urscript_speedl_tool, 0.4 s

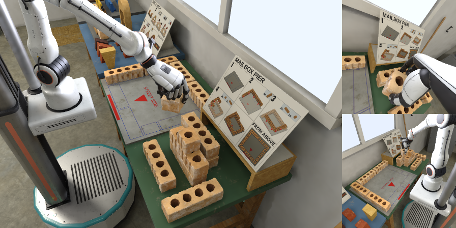R -1 689 864, 4 100 9, 93 0 -36, 52, tips 21 17 177, 21 117 178, 9 64 89, -14 61 79, -31 59 72. Base. Camera 961, -1 67 74, 100 1 0

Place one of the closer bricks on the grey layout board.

speedl(in_tool([0.004, -0.065, 0.048, 0.02, -0.01, -0.38]), a=5)
rq_move(186)
set_thumb([0.000, 0.000, 0.000])
set_index([0.000, 0.000, 0.000])
set_middle([0.000, 0.000, 0.000])
set_ring([0.000, 0.000, 0.000])
set_little([0.000, 0.000, 0.000])
set_base([0.000, 0.000, 0.000])
